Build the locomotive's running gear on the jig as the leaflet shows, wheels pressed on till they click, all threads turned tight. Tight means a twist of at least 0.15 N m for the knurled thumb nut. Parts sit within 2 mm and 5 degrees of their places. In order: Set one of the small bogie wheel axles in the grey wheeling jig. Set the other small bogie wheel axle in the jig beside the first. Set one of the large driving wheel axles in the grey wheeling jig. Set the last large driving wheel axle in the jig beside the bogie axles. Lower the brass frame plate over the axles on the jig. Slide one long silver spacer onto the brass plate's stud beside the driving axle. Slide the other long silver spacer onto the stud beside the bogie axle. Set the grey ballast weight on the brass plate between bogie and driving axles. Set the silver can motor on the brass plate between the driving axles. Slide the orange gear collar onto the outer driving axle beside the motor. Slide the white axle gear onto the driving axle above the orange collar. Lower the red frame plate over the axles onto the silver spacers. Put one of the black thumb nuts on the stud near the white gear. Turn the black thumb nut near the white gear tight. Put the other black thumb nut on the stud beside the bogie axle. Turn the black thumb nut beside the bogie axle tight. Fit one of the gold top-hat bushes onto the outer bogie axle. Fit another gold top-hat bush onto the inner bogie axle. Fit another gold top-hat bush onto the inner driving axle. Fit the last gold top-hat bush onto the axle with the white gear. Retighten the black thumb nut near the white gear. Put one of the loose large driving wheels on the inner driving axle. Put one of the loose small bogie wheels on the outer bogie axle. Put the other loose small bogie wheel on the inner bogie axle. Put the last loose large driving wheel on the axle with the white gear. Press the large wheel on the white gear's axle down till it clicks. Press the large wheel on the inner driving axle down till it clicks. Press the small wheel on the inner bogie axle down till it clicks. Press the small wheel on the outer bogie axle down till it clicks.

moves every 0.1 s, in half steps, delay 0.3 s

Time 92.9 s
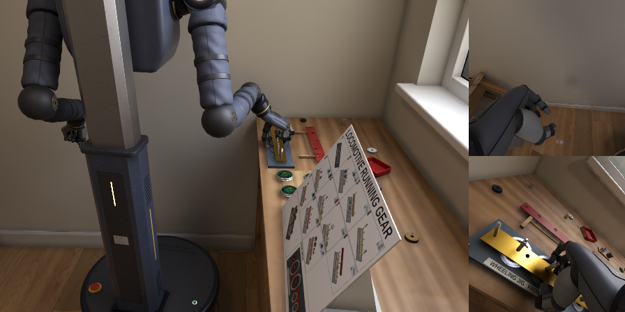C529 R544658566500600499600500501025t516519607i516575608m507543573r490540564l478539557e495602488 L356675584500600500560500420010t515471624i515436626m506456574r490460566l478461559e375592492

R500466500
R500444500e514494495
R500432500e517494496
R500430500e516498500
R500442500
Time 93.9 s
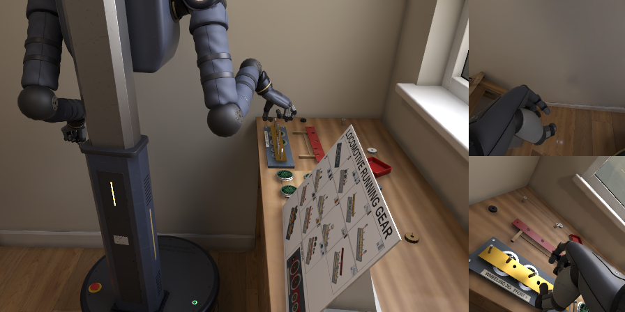C529 R544637565500600499600500501025t516519607i516575608m507543574r490540566l479539560e499601487 L356675584500600500560500420010t515471624i515436626m506456574r490460566l478461559e375592491

hold
Rt501498504i499503505
Rt502490513i498513514
Rt502480516i498523515
Rt499474511i500524508
Rt500481504
Rt497490499i501506499
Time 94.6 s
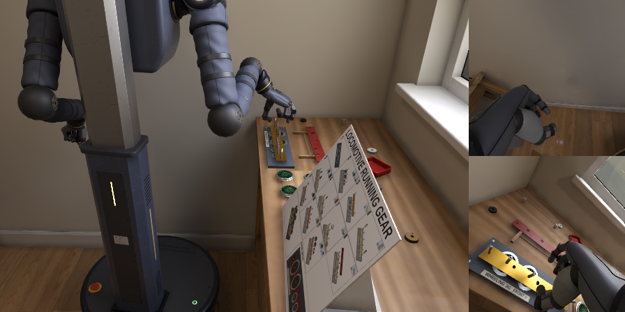C529 R544637565500600499600500501037t518512617i514586620m507543574r490540566l479539560e499601487 L356675584500600500560500420010t515471624i515436626m506456574r490460566l478461559e375592491

Rt498496499
hold
hold
R514500511500496500500t500505501i500488502
R532500522500492500500t500513501i500481502
R557500538500488500500t500514501i500484501
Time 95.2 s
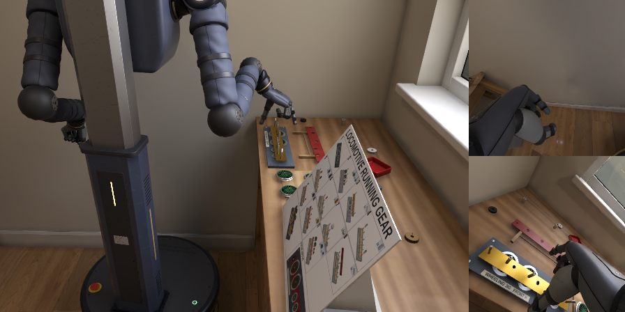C529 R544637565500600499600500501072t515487623i515606623m507543574r490540566l479539560e499601487 L356675584500600500560500420010t515471624i515436626m506456574r490460566l478461559e375592491

R574502551500482500500t500511501i500487500e567498539
R585502557500480500500i500488500e574494542
R586502560500480500500t500504498i500487500e571492546
R588500562502480500500t500508499i500488500e567488547
R588500562502480500500t500510500i500495500e565484548
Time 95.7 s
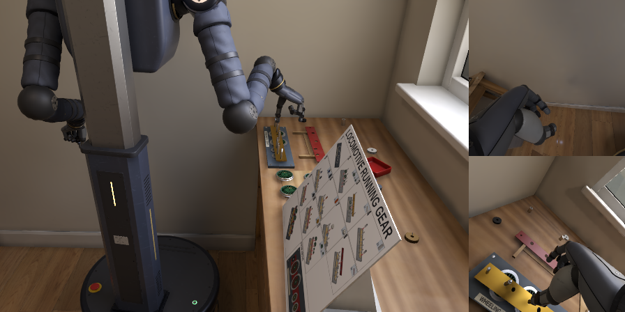C529 R557637575500600499599500512045t515503625i515583625m507543574r490540566l479539560e509601494 L356675584500600500560500420010t515471624i515436626m506456574r490460566l478461559e375592491

R588500560500480498500t500512500i500496500
R588502560500478498500t500511500i500498500
R586502560502478500500t500510500
R586502562502480500500t500506499i501491498r500500499l500500499
R588504562500480498500t500501500i500499500r501500500l501500500
